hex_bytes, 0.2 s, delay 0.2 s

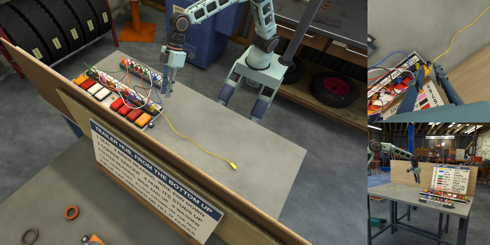R -60 683 663, -20 89 -41, 59 -22 -78, 28. Base. Camera 836, 2 81 59, 100 -3 0

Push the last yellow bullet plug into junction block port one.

88B95C8497CD8D39A6CCA800800800
